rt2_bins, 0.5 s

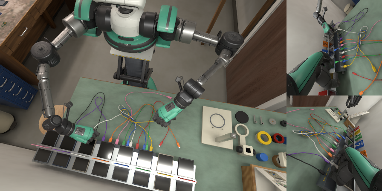R 600 -80 118, 8 2 -100, -3 100 2, 2, tips 19 34 107, 19 57 108, 6 45 63, -10 43 56, -22 42 51. L 481 281 231, 33 15 -93, -42 91 0, 14, tips 17 -26 106, 17 -68 108, 6 -44 75, -10 -40 66, -21 -39 60. Base. Camera 672 218 909, -41 -9 -91, -20 98 0

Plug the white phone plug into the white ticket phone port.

0 124 128 129 128 128 129 243 127 110 138 125 145 139 128 128 128 128 128 128 128 128 128 116 147 104 124 134 130 230 129 124 127 128 133 126 128 128 127 128 128 128 128 128 128 128 128 128
